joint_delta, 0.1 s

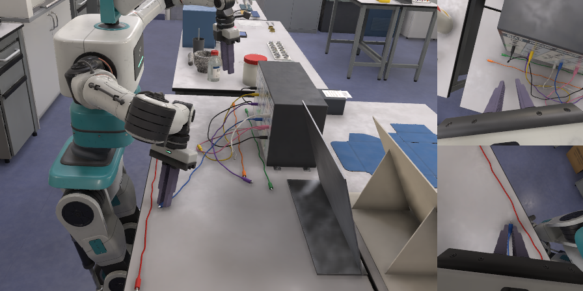R joints 103 57 -125 140 -97 83 27, 240 -276 875, -16 -23 -96, -81 58 0, 11. L joints 127 62 -112 110 102 -92 70, 441 319 1072, 13 6 -99, 42 -91 0, 30. Torso joints 382. Base. Camera 323 -1235 1593, 6 87 -48, 100 -3 5

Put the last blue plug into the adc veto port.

R500500500500500500500489 B500500500
